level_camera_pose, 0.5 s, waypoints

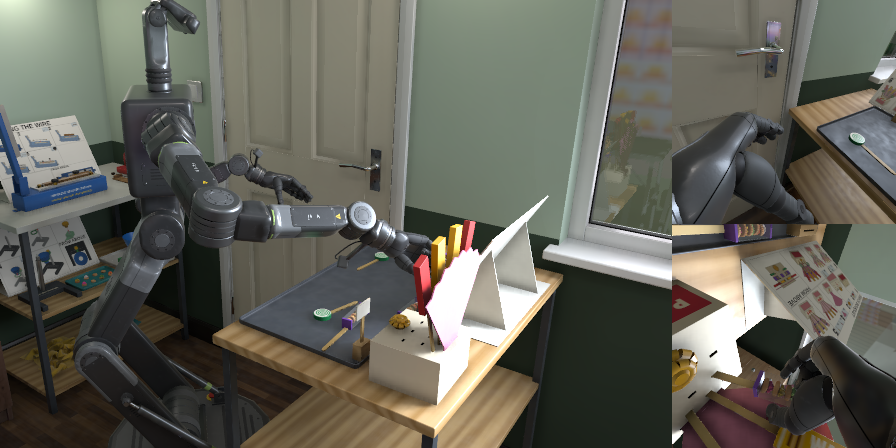R 227 590 1233, 68 48 -56, 52 24 82, 22, tips 15 21 125, 15 73 126, 6 43 74, -10 40 66, -22 39 59. L -122 649 1941, 53 71 -47, -73 10 -67, 96, tips 15 12 123, 21 -106 124, 4 -106 125, -13 -107 122, -28 -104 102. Base. Camera 789, 1 35 94, 100 -2 0
R557647558568548444552524582022t500500500i500500500m500500500r500500500l500500500 L470662735553571453427510433096t500500500i500500500m500500500r500500500l500500500 B500500500

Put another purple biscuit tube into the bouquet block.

R550645571569550447549521584022t500499500l501500501
